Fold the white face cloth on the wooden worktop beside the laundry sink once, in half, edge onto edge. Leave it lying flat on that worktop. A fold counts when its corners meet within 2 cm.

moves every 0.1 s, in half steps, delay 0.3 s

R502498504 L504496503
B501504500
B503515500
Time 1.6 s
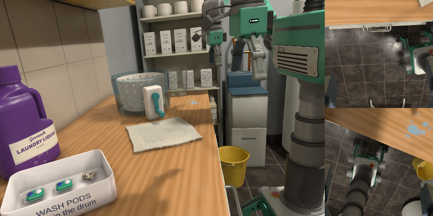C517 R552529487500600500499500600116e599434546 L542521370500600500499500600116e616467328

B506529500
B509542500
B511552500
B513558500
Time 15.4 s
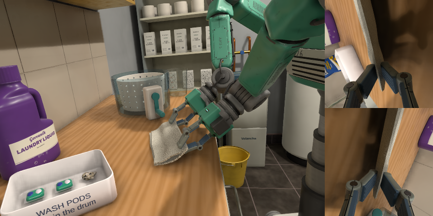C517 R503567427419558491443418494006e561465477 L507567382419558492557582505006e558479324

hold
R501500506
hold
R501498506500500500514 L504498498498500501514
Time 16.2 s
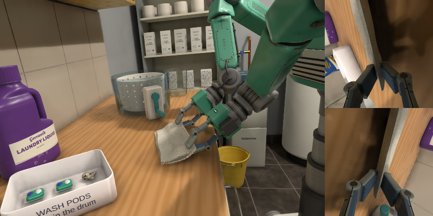C517 R507568427419558491443418494006e561465477 L512568382419558492557582505006e558480324

hold
R504496503500500500508 L504496503498500501508
R513492502 L513492502
R524486503500500500504 L524484503500500500504
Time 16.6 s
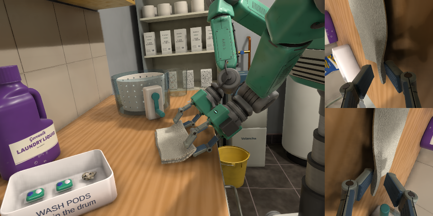C517 R507568428419558491443418494020e561465477 L512568382419558492557582506020e557480324

R535472506501502493500 L534470504502500492500
R538458511502502483538 L539458502501500481538
R530446518503500471500 L534446491502500470500
R520440525504500461540 L523440483502500462540e558442448
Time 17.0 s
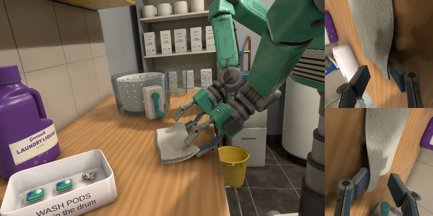C517 R511567428419559492442419494032e563462478 L515567382419558492558581506032e559477324

R507442526503500460540e543444545 L510442481504500461540e557454449
R497450520502500465528e525468543 L501450481503500464528e545468462
R495470512501500477500e509488529 L499470489503500476500
R498488505e499500512 L499488498
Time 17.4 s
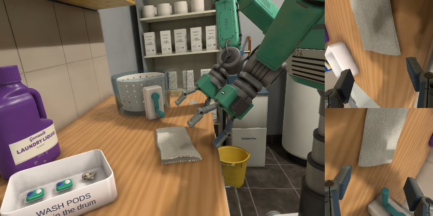C517 R516557432432573494427432493086e570450484 L521557380432573493573568507086e567467317

Re496504500
hold
hold
hold
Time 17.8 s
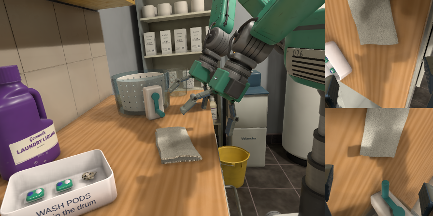C517 R515551434446584495417446492114e574446490 L520550378446584495584554508114e574463311

L502498504
L503498505
hold
hold
hold
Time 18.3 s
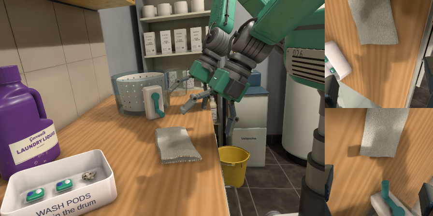C517 R515551434446584495417445492114e574446490 L520551378446584495583554508114e574463311

hold
hold
hold
hold
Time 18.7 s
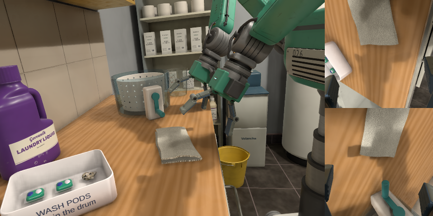C517 R515551434446584495417445492114e574446490 L521551378446584495583554508114e574463312

hold
hold
hold
hold
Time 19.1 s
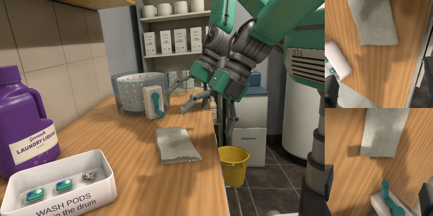C517 R515551434446584495417445492114e574446490 L521551378446584495583554508114e574463312

done
